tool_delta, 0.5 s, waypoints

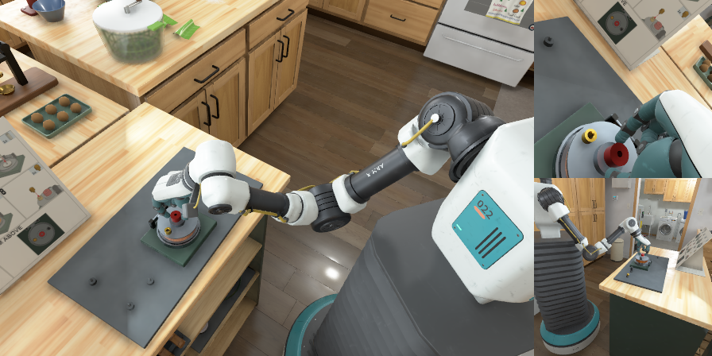R -173 699 453, 1 100 0, -98 1 20, 15, tips 13 26 124, 18 68 125, 7 45 70, -10 42 62, -22 40 56. Camera 798, 4 77 63, 100 -6 0

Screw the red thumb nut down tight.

R500500500500500500485t495518499i506482497m500500499r500500499l501500499
